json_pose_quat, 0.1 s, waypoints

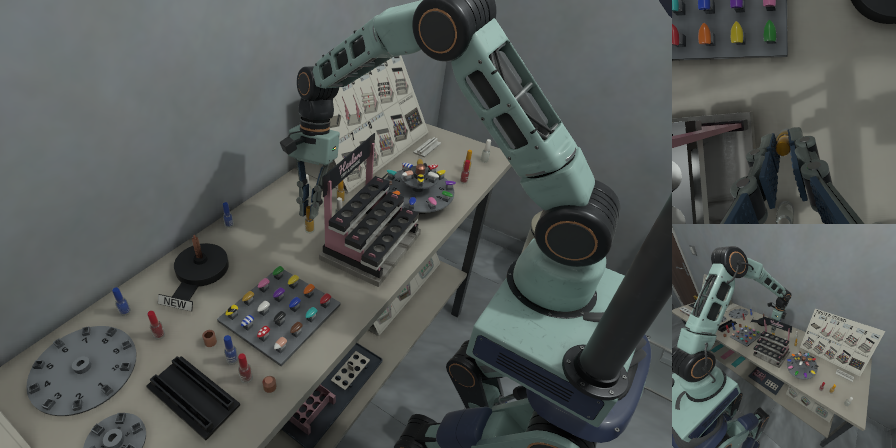R 553 39 107, -6 23 -97, 97 24 -1, 13. Base. Camera -21 687 796, 46 -60 -65, -79 -61 0
{"arm": {"position": [0.553, 0.039, 0.107], "rotation": [0.097, -0.610, -0.783, -0.072], "gripper": 0.013}, "base": [0.000, 0.000, 0.000]}

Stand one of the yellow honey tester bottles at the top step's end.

{"arm": {"position": [0.552, 0.036, 0.121], "rotation": [0.096, -0.607, -0.785, -0.071], "gripper": 0.008}}
